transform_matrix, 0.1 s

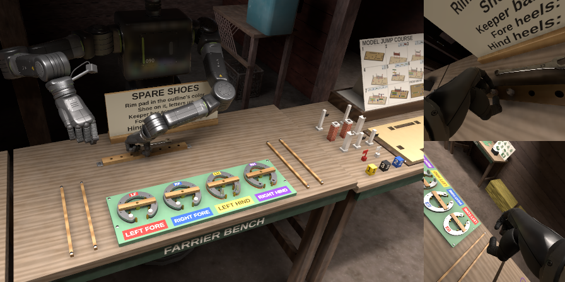R 524 -357 301, 0 1 -100, 94 35 0, 10, tips 17 29 106, 17 65 108, 7 43 74, -10 40 66, -22 39 59. L 273 -151 14, 0 0 -100, 86 50 0, 10, tips 17 -29 107, 17 -65 108, 6 -43 74, -10 -40 65, -21 -39 59. Base. Camera 1396 -405 920, -72 37 -59, 40 91 7
right matrix: -0.345 0.938 -0.002 0.524 0.938 0.345 0.007 -0.357 0.007 0.001 -1.000 0.301; gripper: 0.010; thumb: 0.017 0.029 0.106; index: 0.017 0.065 0.108; middle: 0.007 0.043 0.074; ring: -0.010 0.040 0.066; little: -0.022 0.039 0.059
left matrix: -0.504 0.864 -0.002 0.273 0.864 0.504 -0.002 -0.151 -0.001 -0.003 -1.000 0.014; gripper: 0.010; thumb: 0.017 -0.029 0.107; index: 0.017 -0.065 0.108; middle: 0.006 -0.043 0.074; ring: -0.010 -0.040 0.065; little: -0.021 -0.039 0.059
base: 0.000 0.000 0.000

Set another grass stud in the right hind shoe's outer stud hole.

right matrix: -0.345 0.938 -0.002 0.524 0.938 0.345 0.008 -0.357 0.008 0.001 -1.000 0.301; ring: -0.010 0.041 0.066; little: -0.021 0.039 0.059
left matrix: -0.503 0.864 -0.001 0.274 0.864 0.503 -0.002 -0.151 -0.001 -0.002 -1.000 0.014; gripper: 0.008; thumb: 0.017 -0.032 0.107; index: 0.018 -0.062 0.108; middle: 0.006 -0.044 0.074; ring: -0.010 -0.040 0.066; little: -0.021 -0.040 0.058
